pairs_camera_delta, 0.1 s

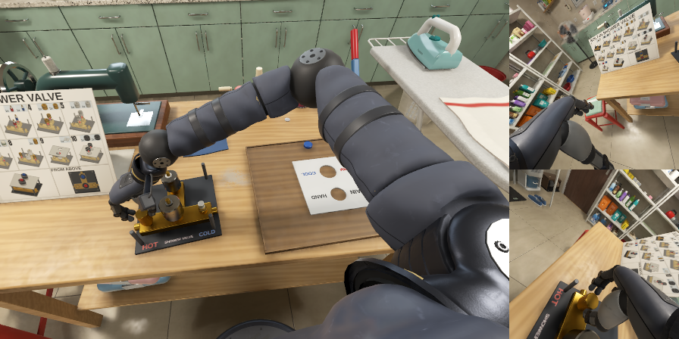R -280 108 579, 1 64 77, -99 11 -8, 33, tips 14 23 124, 24 71 125, 6 71 125, -10 40 66, -21 39 59. L -524 258 150, 0 64 76, 65 58 -49, 96, tips 15 12 123, 21 -106 124, 4 -106 125, -13 -107 122, -28 -104 102. Base. Head -30 50. Camera 594, 0 -64 -77

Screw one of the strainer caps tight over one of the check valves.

R: position x=-1 y=-1 z=+0 rotation rx=+0.1 ry=-9.4 rz=-10.8 thumb thumb_x=+0 thumb_y=+0 thumb_z=+0 index index_x=+0 index_y=+0 index_z=+0 middle middle_x=+0 middle_y=+1 middle_z=+0 ring ring_x=+0 ring_y=+1 ring_z=-1 little little_x=+0 little_y=+0 little_z=+0 | L: position x=+0 y=+0 z=+0 thumb thumb_x=+0 thumb_y=+0 thumb_z=+0 | base forward=+0 left=+0 turn_left=+0.0
